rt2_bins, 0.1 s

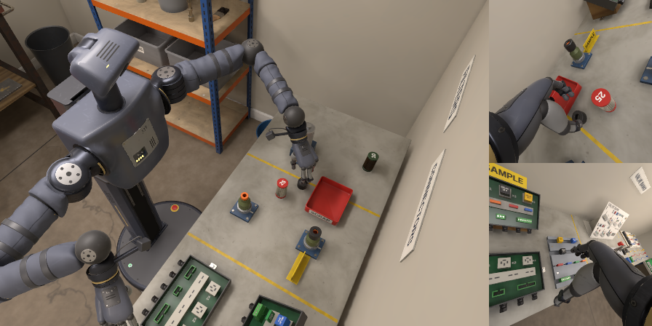R 402 -401 237, 0 0 -100, 77 -64 0, 96, tips 15 -12 123, 21 106 124, 4 106 125, -13 107 122, -28 104 102. L 565 279 104, -1 0 -100, -83 56 1, 53, tips 15 -13 124, 24 -81 125, 6 -81 125, -10 -41 66, -21 -39 60. Base. Camera 738 -434 1141, -29 51 -81, 87 50 0

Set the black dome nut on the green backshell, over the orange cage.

0 128 128 128 128 128 128 0 128 128 128 128 128 128 128 128 128 128 128 128 128 128 128 132 133 119 127 128 125 114 128 128 128 128 128 128 128 128 128 128 128 128 128 128 128 128 128 128
